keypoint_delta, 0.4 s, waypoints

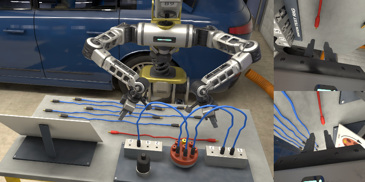R -79 862 1026, -46 89 6, -13 0 -99, 28. L 364 864 974, 45 89 -6, 12 0 99, 28. Base. Camera 970, 0 57 82, 100 0 0

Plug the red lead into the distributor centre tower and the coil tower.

R489573482451467506452467506 L467571484551466494550466494 B500500500
